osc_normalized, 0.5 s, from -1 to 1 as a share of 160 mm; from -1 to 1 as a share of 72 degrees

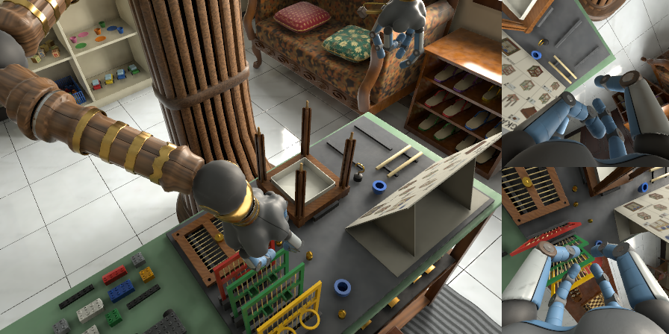R 707 -277 280, -3 37 -93, 91 40 13, 36, tips 0 -28 179, 28 0 179, 0 28 179, -28 0 179. L 460 362 342, 0 0 -100, -100 -9 0, 55, tips 0 37 179, -26 0 114, 0 -37 179, -35 0 179. Base. Camera 1054 -528 973, -58 35 -73, 58 81 -7

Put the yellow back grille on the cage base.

[0.533, -0.228, 0.100, -0.233, -0.063, 0.229, 0.63, 0.000, 0.000, 0.000, 0.000, 0.000, 0.000, 0.000, 0.000, 0.000, 0.000, 0.000, 0.000, 0.001, 0.005, -0.002, 0.000, 0.000, 0.000, 0.43, 0.000, 0.000, 0.000, 0.000, 0.000, 0.000, 0.000, 0.000, 0.000, 0.000, 0.000, 0.000, 0.000, 0.000, 0.000]
